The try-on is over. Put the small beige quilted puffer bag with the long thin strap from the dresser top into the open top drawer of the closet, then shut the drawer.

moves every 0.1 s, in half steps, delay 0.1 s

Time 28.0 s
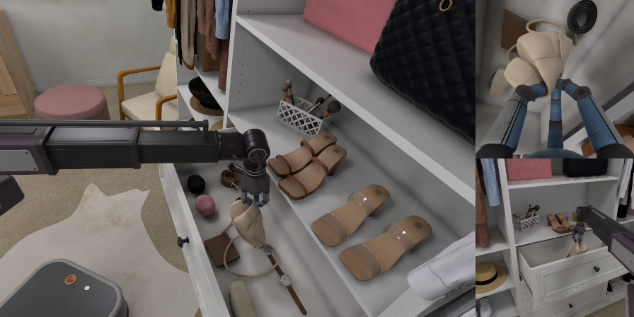C541 R533672394515599507590483540000t500492648i506504649m496505648e499612387

R500582500e502562501
R500580500e500562500
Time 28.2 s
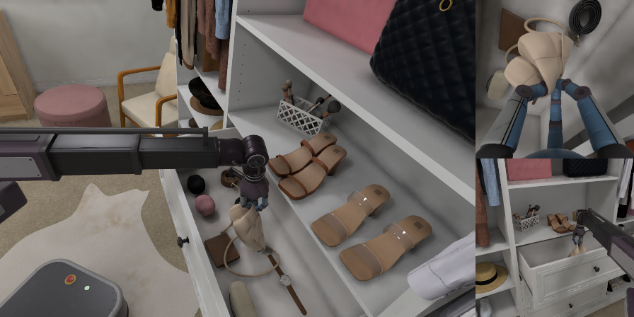C541 R533677394515599507590483540000t500492648i506504649m496505648e499617387

R500580500e502562501
R498580499e500562500
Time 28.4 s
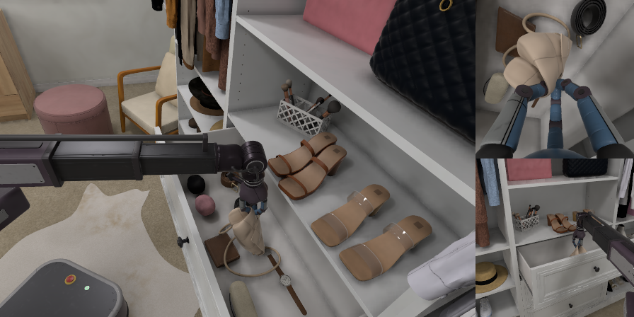C541 R533682394515599507590483540000t500492648i506504649m496505648e499622387

R500580500e500562500
R500578500e500562500
